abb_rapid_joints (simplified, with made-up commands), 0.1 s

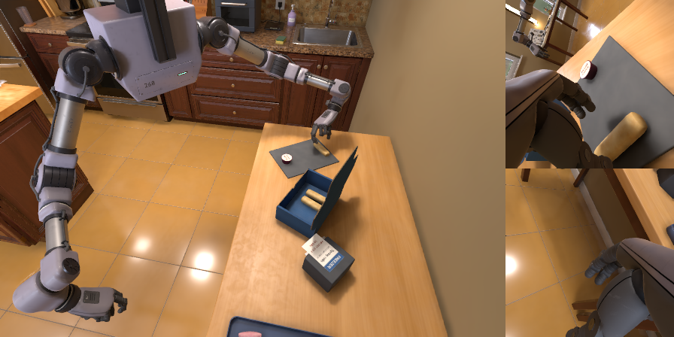R joints 11 38 74 61 -80 -85, 438 -501 12, 3 -22 -97, 32 92 -20, 70, tips 15 4 124, 24 89 125, 5 89 125, -11 40 66, -27 38 59. L joints 10 56 60 98 -94 -137, 375 571 76, 35 -14 -93, 25 97 -5, 62, tips 15 -8 124, 24 -85 126, 5 -85 126, -11 -40 66, -27 -37 59. Torso joints 620. Base. Camera 910 -321 858, -54 46 -71, 65 76 0
T_ROB_R: MoveAbsJ [11.3,37.8,74.4,61.4,-80.4,-85.1], v10, fine, tool0;
T_ROB_R: g_MoveTo 70.0;
T_ROB_R: Set_thumb [15.0,4.0,124.3];
T_ROB_R: Set_index [24.4,89.2,125.3];
T_ROB_R: Set_middle [5.0,88.9,125.3];
T_ROB_R: Set_ring [-11.3,39.7,65.8];
T_ROB_R: Set_little [-27.1,37.8,59.1];
T_ROB_L: MoveAbsJ [10.1,55.6,60.0,98.2,-94.4,-137.2], v10, fine, tool0;
T_ROB_L: g_MoveTo 61.7;
T_ROB_L: Set_thumb [14.9,-8.2,124.5];
T_ROB_L: Set_index [23.9,-85.0,125.9];
T_ROB_L: Set_middle [5.0,-84.9,125.6];
T_ROB_L: Set_ring [-11.3,-40.4,66.2];
T_ROB_L: Set_little [-27.0,-37.4,59.4];
Set_torso [619.6];
Set_base [0.0,0.0,0.0];

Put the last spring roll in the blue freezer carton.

T_ROB_R: MoveAbsJ [11.3,37.8,74.3,61.4,-80.4,-85.1], v10, fine, tool0;
T_ROB_R: Set_thumb [14.9,3.8,124.4];
T_ROB_R: Set_index [24.4,89.4,125.3];
T_ROB_R: Set_middle [5.0,89.1,125.3];
T_ROB_R: Set_ring [-11.4,39.8,65.7];
T_ROB_R: Set_little [-27.3,37.5,58.5];
T_ROB_L: MoveAbsJ [14.6,52.0,54.1,92.8,-95.8,-140.3], v300, fine, tool0;
T_ROB_L: g_MoveTo 54.1;
T_ROB_L: Set_thumb [14.9,-13.2,124.5];
T_ROB_L: Set_index [23.9,-82.0,125.9];
T_ROB_L: Set_middle [5.0,-79.9,125.6];
T_ROB_L: Set_ring [-11.4,-40.6,65.8];
T_ROB_L: Set_little [-27.3,-37.5,59.0];
Set_base [-0.1,0.2,0.0];
